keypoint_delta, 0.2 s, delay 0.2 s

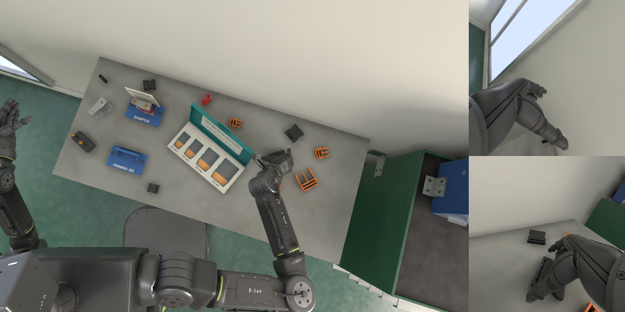R 167 1033 166, -14 90 42, 95 0 31, 56, tips 13 -7 104, 12 86 105, 5 36 63, -8 34 55, -18 33 50. L -585 848 259, 62 2 78, 76 -28 -59, 81, tips 13 10 103, 18 -89 104, 3 -89 105, -11 -90 102, -24 -88 86. Base. Camera 1911, 2 99 15, 100 -2 0

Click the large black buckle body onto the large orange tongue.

R501515502t499499500i500500500m500500500r500500500l500500500 L500500500500500500500500500 B500500500
